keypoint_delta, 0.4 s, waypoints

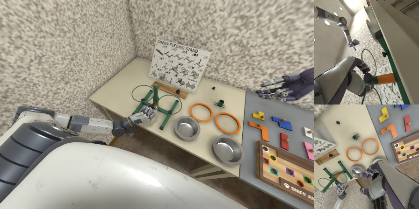R 414 307 299, -94 34 7, 34 94 -3, 32, tips 15 23 124, 24 70 126, 7 70 125, -10 40 66, -21 39 60. L -35 545 377, 45 0 89, -84 33 43, 38, tips 15 -20 124, 24 -73 125, 6 -73 125, -10 -40 66, -21 -39 60. Base. Head 24 54. Camera 1493, 0 81 59, 100 0 0

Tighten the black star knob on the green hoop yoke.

R500500500498496500502504500t500500500i500501500r500500500l500500500 L501499500527521486471481514t500494500i500507500m500507500r500500500l501500500 B500500500
